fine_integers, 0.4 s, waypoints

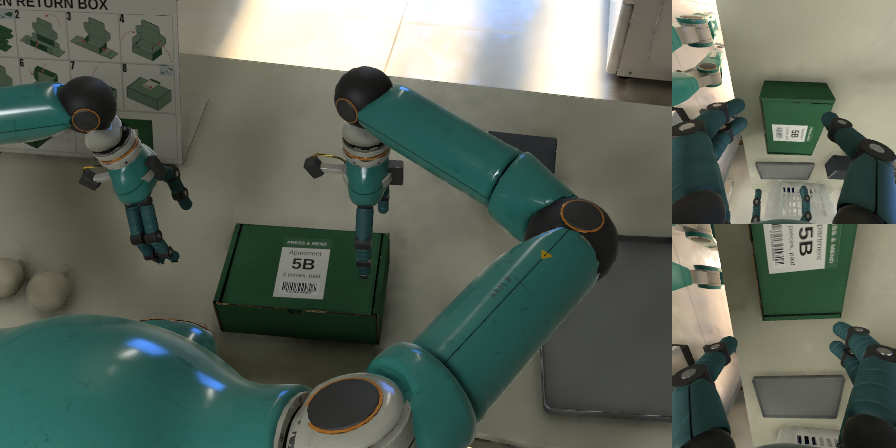R 473 -140 197, -6 -1 -100, 99 11 -6, 106, tips 0 -62 146, 12 61 147, -12 60 146. L 438 142 186, 3 -28 -96, 99 10 0, 84, tips 0 51 146, 12 -50 147, -12 -50 146. Base. Camera -245 -333 1061, 63 21 -75, 25 -97 -6
47342,-14014,19719,-20724,-23138,781,10576,0,-6209,14556,1151,6115,14670,-1152,6039,14648,43774,14245,18593,19552,21650,-2780,8448,0,5135,14551,1151,-5044,14655,-1152,-5002,14648,0,0,0

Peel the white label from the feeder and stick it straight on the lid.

46486,-19888,21973,-20981,-23438,130,10638,0,-6221,14554,1151,6133,14647,-1151,6029,14662,41521,18662,21017,19599,21678,-2837,8538,0,5168,14543,1151,-5075,14654,-1152,-5060,14643,4,1,-2
